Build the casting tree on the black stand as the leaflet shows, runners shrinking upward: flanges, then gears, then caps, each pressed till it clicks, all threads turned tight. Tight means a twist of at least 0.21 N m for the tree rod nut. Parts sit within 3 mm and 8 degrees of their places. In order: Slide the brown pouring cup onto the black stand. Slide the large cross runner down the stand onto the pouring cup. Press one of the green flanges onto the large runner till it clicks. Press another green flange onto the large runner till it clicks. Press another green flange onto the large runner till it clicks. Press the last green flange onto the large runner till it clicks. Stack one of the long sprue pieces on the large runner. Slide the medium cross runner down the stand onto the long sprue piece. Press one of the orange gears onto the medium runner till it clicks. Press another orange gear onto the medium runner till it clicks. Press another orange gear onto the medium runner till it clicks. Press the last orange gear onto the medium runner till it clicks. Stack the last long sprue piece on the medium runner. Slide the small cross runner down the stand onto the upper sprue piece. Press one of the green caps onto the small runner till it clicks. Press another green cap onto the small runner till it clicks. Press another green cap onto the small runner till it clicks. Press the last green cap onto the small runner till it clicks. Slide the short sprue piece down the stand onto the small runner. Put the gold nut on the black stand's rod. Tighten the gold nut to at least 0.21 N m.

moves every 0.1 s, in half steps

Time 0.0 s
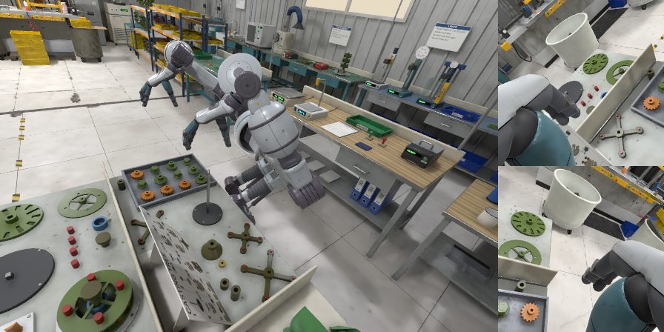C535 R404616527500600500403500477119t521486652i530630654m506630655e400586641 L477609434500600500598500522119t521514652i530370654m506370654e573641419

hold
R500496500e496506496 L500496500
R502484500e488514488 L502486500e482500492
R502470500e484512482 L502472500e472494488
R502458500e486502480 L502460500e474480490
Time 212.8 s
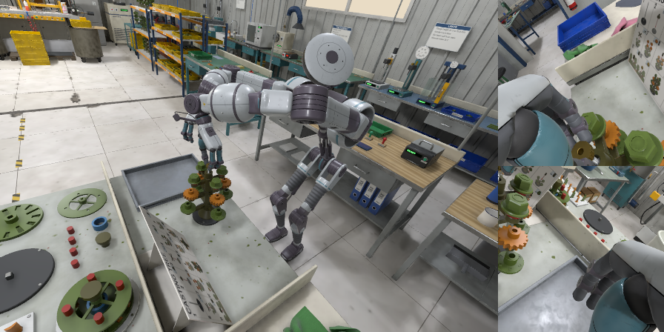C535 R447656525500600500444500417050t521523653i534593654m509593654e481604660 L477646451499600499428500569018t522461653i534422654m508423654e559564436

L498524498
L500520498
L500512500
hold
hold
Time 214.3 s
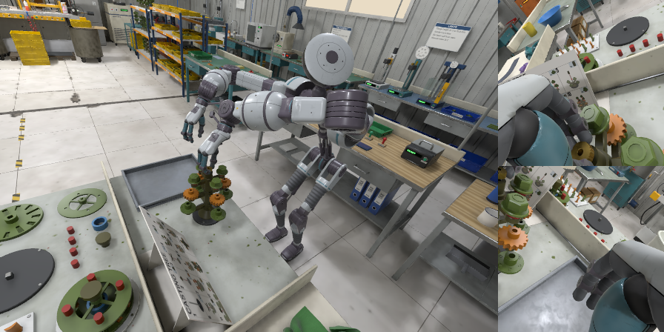C535 R447656525500600500444500417050t521523653i534593654m509593654e481604660 L477650451502600499558500582018t521462653i533423654m509423654e584560416

L498500500504606504500
L498500500504598502500e577526449
L496498500504588502500e558518465
L496498502504576502500
L496498502504568502500e532532474
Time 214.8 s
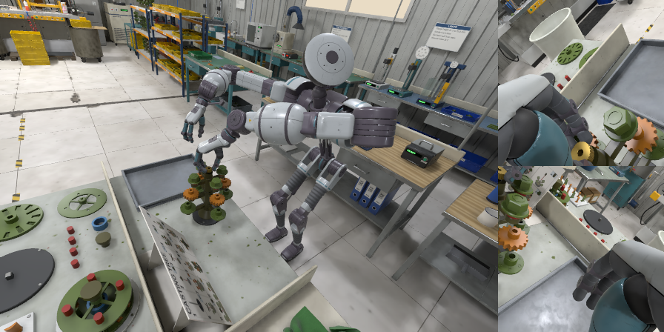C535 R447656525500600500444500417050t521523653i534593654m509593654e481604660 L477650450501600498599499514018t521462652i534424654m509424654e601565405

L496498502504566502500
L496498504504566502500e510566474
L494496504504564500500e506598468
L494496504502564500500t505471490e492622472
L496496504502568500500
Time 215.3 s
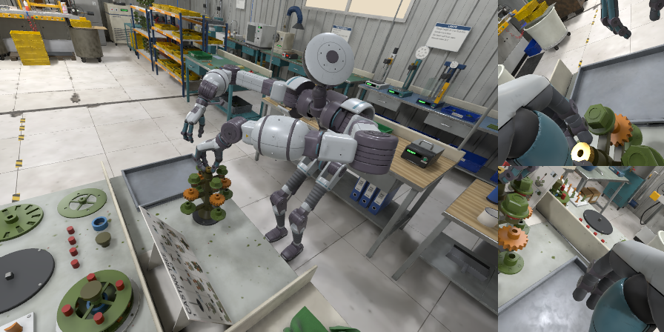C535 R447656525500600500444500417050t521523653i534593654m509593654e481604660 L477650450500600498591499459018t521463653i534424654m509424654e603584398

L496496506504574500500
L496494506504578500500
L496496506502586500500
L496496506502596498500e418546535
L496496506502604498500
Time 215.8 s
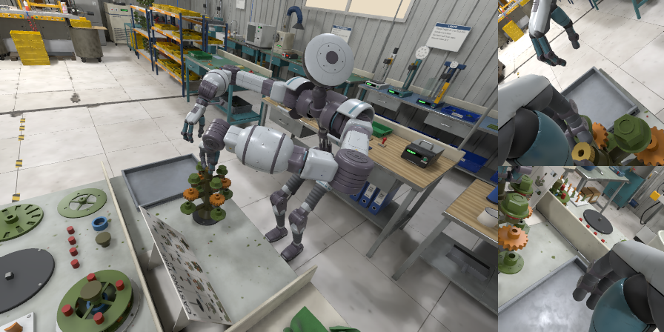C535 R447656525500600500444500417050t521523653i534593654m509593654e481604660 L477650450499600499542500409018t522463653i534424654m509425654e592601400

L496496508500610498500e391516561
L498496508500614498500e387498571
L498496508498616498500e391480577
L498496506498616498500e395480581
L498496506498616498500e407464581
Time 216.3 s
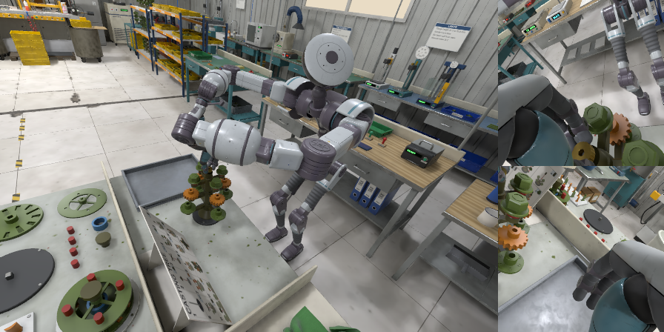C535 R447656525500600500444500417050t521523653i534593654m509593654e481604660 L476650450498600500449499414018t523463653i534423654m509425654e567602416

L498496506498596496500e433462567
L500496506498554496500
hold
hold
hold
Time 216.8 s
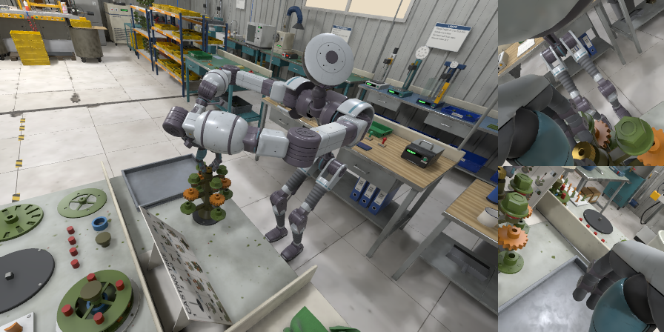C535 R447656525500600500444500417050t521523653i534593654m509593654e481604660 L476650450499600501417500444018t524462653i534423654m509425654e559597424

L500496506498496498500t501476492i498511496m499508496e498486504
L500496506500490498500t500491498i499504499m500503499e506476500
L500496506500480500500t500501500i500499500m500499500e510474494
L500498504500466500500
L500498504500434500500i500499500m500499500e538494464
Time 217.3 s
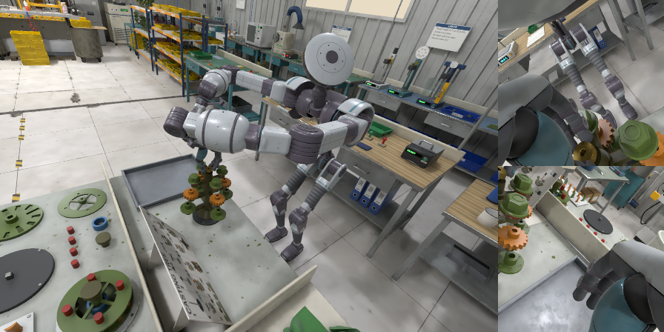C535 R447656525500600500444500417050t521523653i534593654m509593654e481604660 L476650451499600500425499434022t524465653i534421654m509424654e560593423

L500500502502404498500t500499500i500499500m500499500
L502496498502388500500t500501500i500497500m500497500
L504498498502386500500t501502499i500496500m500496500
L504496500502384502500i500497500m500496500e609490427
L502496502504386502500t502501499i500499500
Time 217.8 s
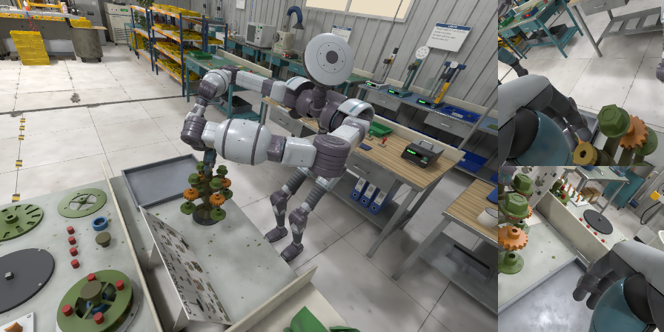C535 R447656525500600500444500417050t521523653i534593654m509593654e481604660 L476650451501600498505498400029t523468653i534418654m509420654e580593408

L502496502504392504500e603460449
L502502500502400502500t501500500
L500498500502410504500e570434481
L500500500502420504500t500499500
L502500500502426504500t499499500e538416508
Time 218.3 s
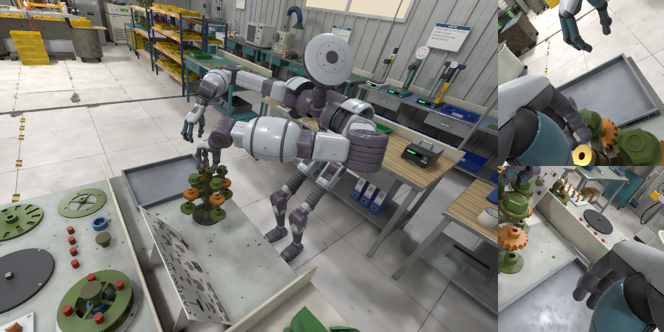C535 R447656525500600500444500417050t521523653i534593654m509593654e481604660 L476650451501600499578499437031t524469653i534418654m509419654e599579401

L502500500500432502500
L502500500500436502500
L502500500500438500500m500499500e499400542
L502500500500440500500t499499500i500499500m500498500e494420538
L500498500498440500500e492460522
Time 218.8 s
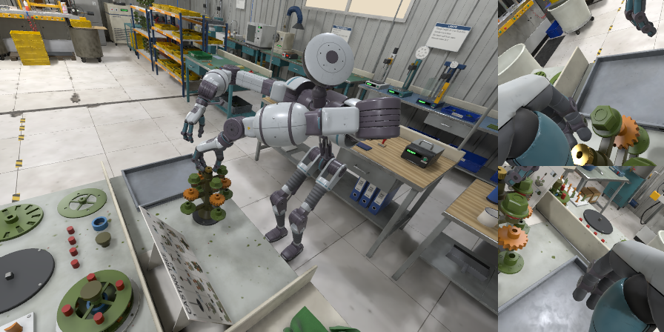C535 R447656525500600500444500417050t521523653i534593654m509593654e481604660 L476650451500600501599500487030t523468653i534418654m509418654e601557408

L500502498498436500500t498500501m500498501e488506502
L498500496498432500500e482534492
L500500496498426500500e472548490
L500500498498412500500e450534509
L498498500498398500500
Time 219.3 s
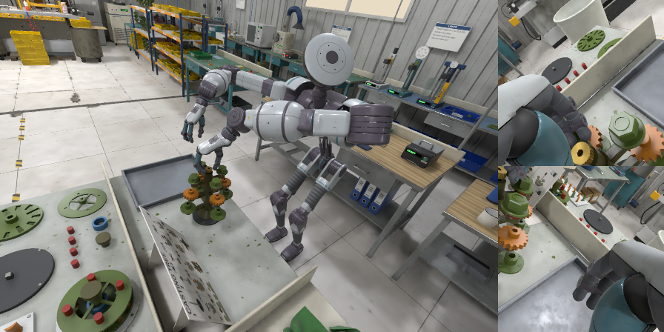C535 R447656525500600500444500417050t521523653i534593654m509593654e481604660 L477650450500600501588499547032t521468653i534417654m509416655e596564407

L498500502496390498500e407478561
L498500502496386498500e399472575
L498500502496384496500
L500500500496384496500e399492581
L500500498496384496500e407492583
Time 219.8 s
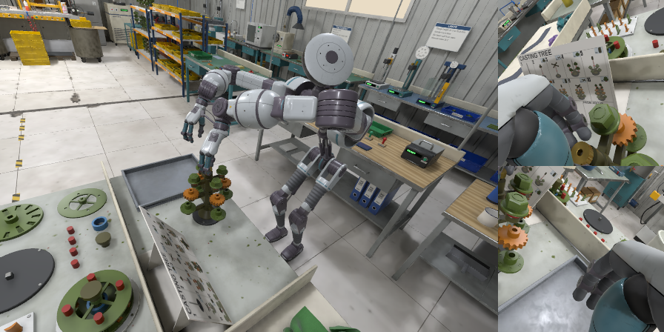C535 R447656526500600500444500417050t521523653i534593654m509593654e481604660 L476650451499600502511498599031t521468653i534417654m509416655e574561423

L500498500496384496500
L500500502498384496500e425526561
L500500502498392496500
L500500500498430496500
L500500500500470496500
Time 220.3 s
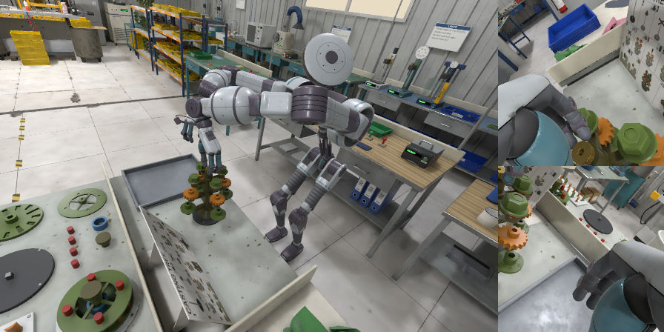C535 R447656525500600500444500417050t521523653i534593654m509593654e481604660 L476650451499600500430499571031t521468653i534417654m509416655e559565435

L502498500
hold
hold
hold
hold
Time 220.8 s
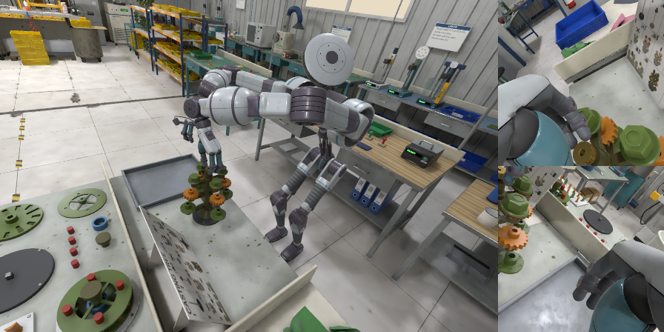C535 R447656525500600500444500417050t521523653i534593654m509593654e481604660 L477649451500600500428500569031t521468653i534417654m509416655e558566435

L498502498
hold
hold
hold
L500500498500504500500t500495500i499503500m500504500
L500500498500510500500t500494500i499504500m500505500
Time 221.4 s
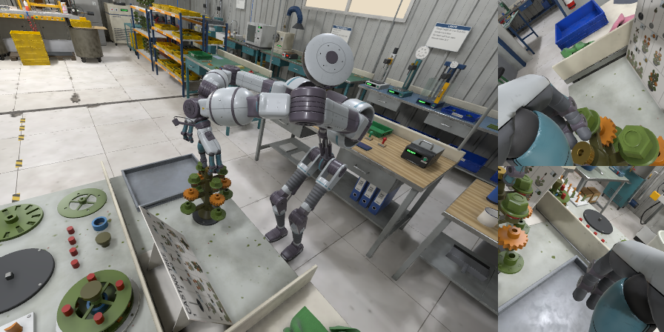C535 R447656525500600500444500417050t521523653i534593654m509593654e481604660 L476650450500600500428500570031t521468653i534417654m509416655e558566435

L500500498500520500500t500494500i500504500m500505500
L500498500500534500500t500499500i500504500m500505500e514482494
L500500500500564500500i500504501m500505500
L500500500500594502500i500504500m500500499e550464467
L502500500500610502500t500492498i500502499m500503498
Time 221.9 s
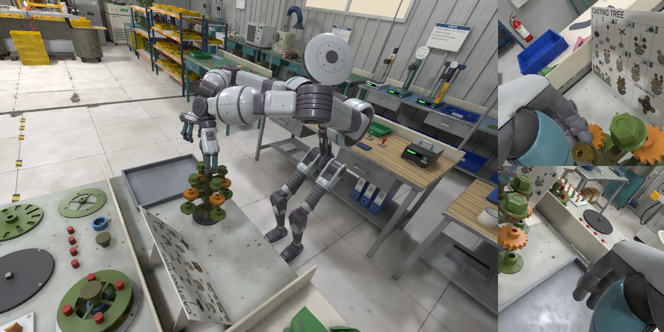C535 R447656525500600500444500417050t521523653i534593654m509593654e481604660 L476650450501600500456500590022t522465654i534422655m509422655e564561431

L500500500500614502500t501480494i499506497m500508496e579474441
L500500500500614502500t503469490i498511496m499514495
L500500498502614502500t503468488i498513495m499515494e595500427
L500500498502614504500e601510425
L500500496504612504500m499515494
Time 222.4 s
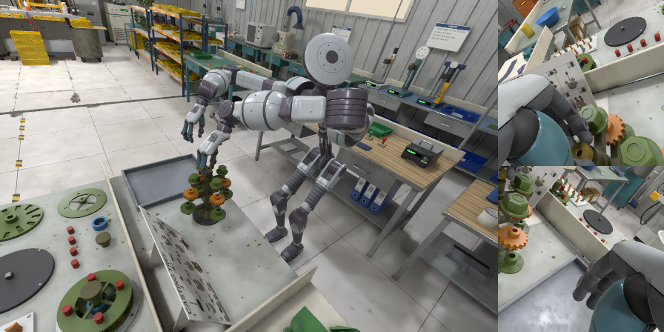C535 R447656526500600500444500417050t521523653i534593654m509593654e481604660 L476650451502600499559500581018t523462653i534425654m509423654e584559416

L500498496504604504500e591534433
L498500496504596502500t502470489e573526451
L496500498504586502500e558518465
L496498498504576502500
L496498498504568502500e532532474
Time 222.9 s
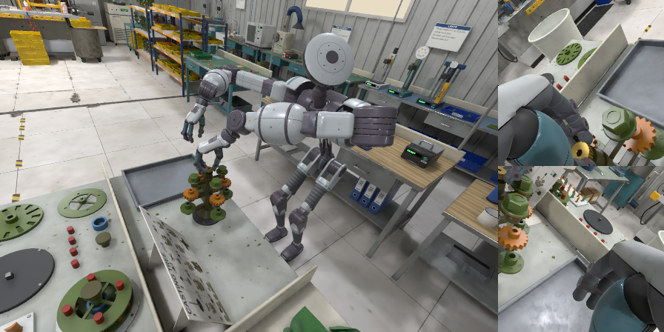C535 R447656525500600500444500417050t521523653i534593654m509593654e481604660 L477650451501600498599499513017t523461653i534425653m508423654e601565405

L494500498504564502500
L494498500504564502500t500470489i498511497e514566472
L494498500504564500500e502604468
L494498500504566500500
L494498500504568500500t499471490i498510497m501513495
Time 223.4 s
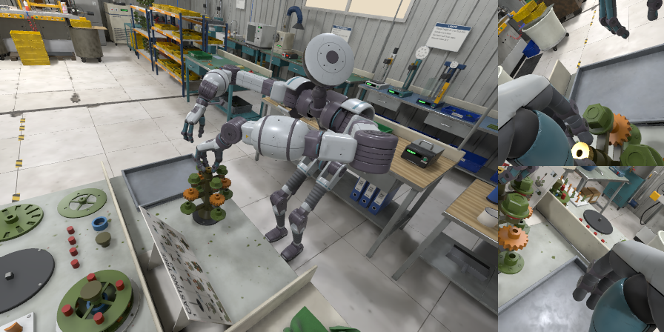C535 R447656525500600500444500417050t521523653i534593654m509593654e481604660 L477651451500600499590499457017t523462653i534425654m508424654e603582398

L492496502502572500500t499473490i498509497m501512495
L492496502502576500500t498474491m500511495
L494498502502584498500t498475491i498508497e434556521
L494498504502594498500t498476492m499510495
L492496504502604498500i498507497m500510496e405532547
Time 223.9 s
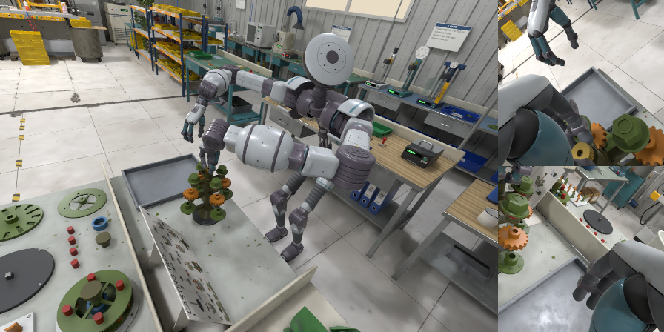C535 R447656525500600500444500417050t521523653i534593654m509593654e481604660 L477651450499600499542499409018t523462653i534425654m508424654e592598401

L492496504502610498500t498475492i498508497m500511496e389522561
L494498506500614498500t498473491i498509497m500512495e387502571
L494498506500614498500t501472490i498511496m499513494e387486579
L494498506498614498500
L496498506498614498500t501473490e405476581
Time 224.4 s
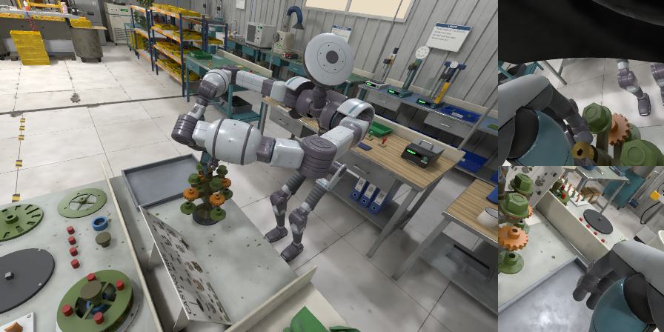C535 R447656525500600500444500417050t521523653i534593654m509593654e481604660 L477650450498600501449500414017t524461653i535424654m508423654e567600416

L496498506498596496500
L498496508496554496500t499472489i497512496
Lt499471489i497513496m500514494
L500496506
Li497514495e494490506
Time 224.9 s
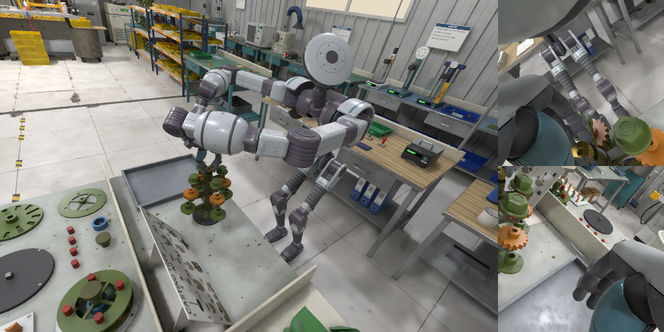C535 R447656525500600500444500417050t521523653i534593654m509593654e481604660 L476650450499600500417500444017t525461653i534423654m508424654e559597424

Lt498471489
hold
Lt498477492i498511497m500511496
L500496506500496500500t499491498i499504499m500504499
L500496506500490500500t500501500i500499500m500499500e500490498
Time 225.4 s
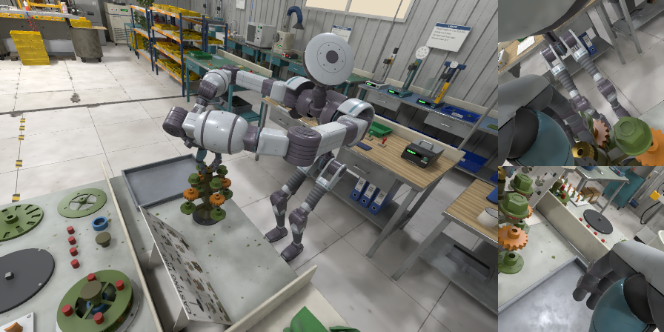C535 R447656525500600500444500417050t521523653i534593654m509593654e481604660 L476650450499600500418499443018t525461653i534423654m508423654e559596424

L500498506500480500500e508476494
L498498506500468498500i500499500
L498498504502438500500t500500499i500499500m500499500e538494466
L500500502502408500500t499501499i500498500m500497500
L502498498502390500500t498503499i500495500m500495500
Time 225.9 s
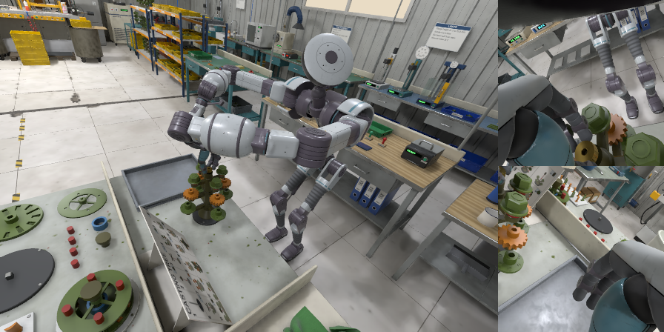C535 R447656526500600500444500417050t521523653i534593654m509593654e481604660 L476650451500600499456499410026t525466653i535420654m508421654e566594418

L504498498502386500500t497503500i499495500m501495500
L502496498502384502500t497502500i499497500e607492427
L502496500502384502500t497500500e613472435
L500496500504390502500i500501500
L502500502504398504500e590452465
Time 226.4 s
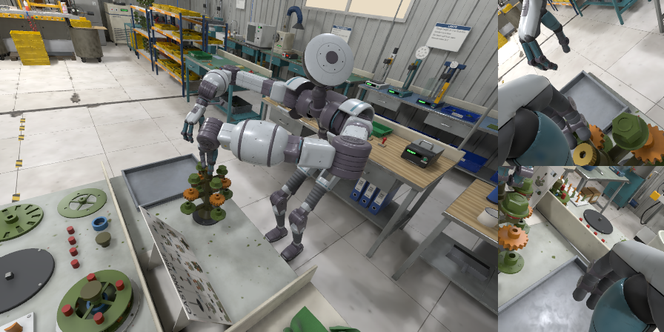C535 R447656525500600500444500417050t521523653i534593654m509593654e481604660 L476650451501600499549498413032t521469653i534416654m509417654e590590403

L502500500502410504500
L502498500502420504500e556424493
L502502500502428502500
L500500500500432502500e524406520
L502502500500436502500
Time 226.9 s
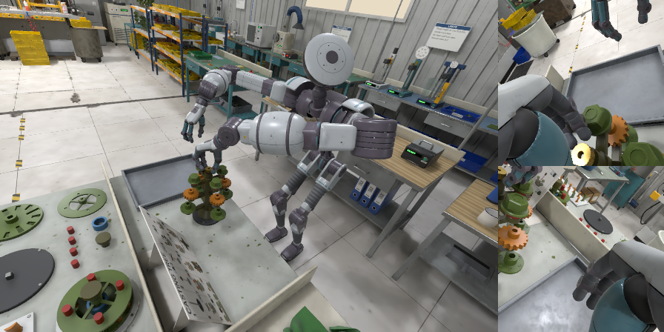C535 R447656525500600500444500417050t521523653i534593654m509593654e481604660 L476651451501600500592499461032t521469653i534417654m509417654e601571402

L500500500500440502500e501396542
L502500500500442500500e493414542
L500498500498440500500e490450528
L500502498498438500500e490498506
L500500498498434500500e486528492
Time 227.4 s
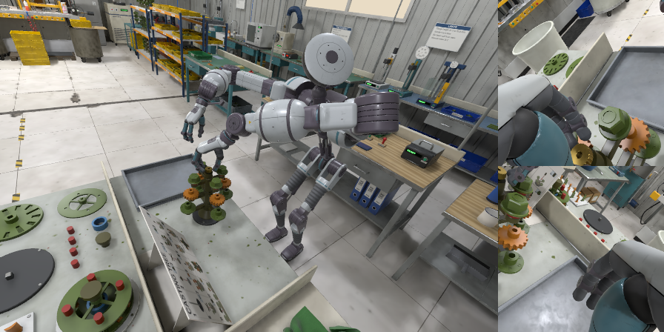C535 R447656526500600500444500417050t521523653i534593654m509593654e481604660 L476650451500600500600500506031t521468653i534417654m509417654e600556409

L500500496498430500500e478544488
L498500498498418500500e458540501
L498500500498404500500
L498500502498392498500e415480555
L498498502496386498500
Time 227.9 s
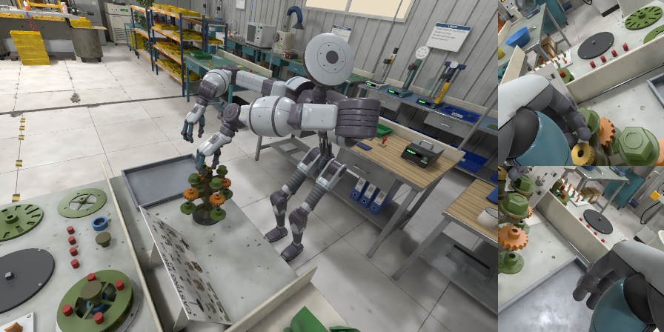C535 R447656525500600500444500417050t521523653i534593654m509593654e481604660 L477650450500600502562498579031t521468653i534417654m509417654e589562412

L498498502496384496500e397482577
L498498500496384496500e399492579
L500500498496384496500e405492583
L500500500496384496500e413504577
L500498502498384496500e421518567
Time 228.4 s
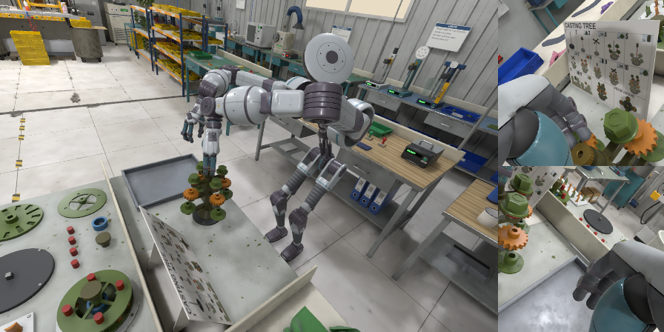C535 R447656525500600500444500417050t521523653i534593654m509593654e481604660 L476650450498600501468498595031t521468653i534417654m509417654e567560429

L500500502498386494500
L500500500498416494500
L500502500498460496500
hold
hold
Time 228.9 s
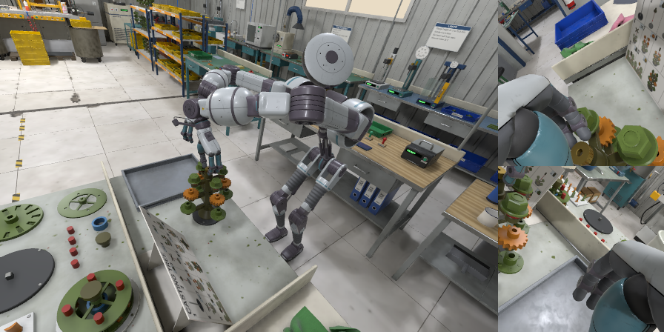C535 R447656525500600500444500417050t521523653i534593654m509593654e481604660 L476650450500600500428500570031t521468653i534417654m509417654e558565436

L502498500
hold
hold
L500500498500502500500t500497500i500504500m500504500
L500500500500506500500t500493500m500505500
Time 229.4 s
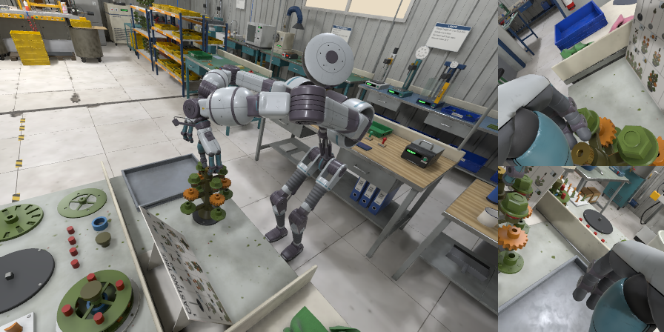C535 R447656525500600500444500417050t521523653i534593654m509593654e481604660 L476650450500600500429500570028t521467653i534418654m509418654e558565436

L500498500500516500500t500491500i500505500
L500500500500528500500t500496500i500505500m500505500
L500500498500554500500t500503500i500505500m501500500e528476484
L500500498500586502500t500497499i500501499m500501499
L500500500500608502500t501484496i499505498m500506497e563462457
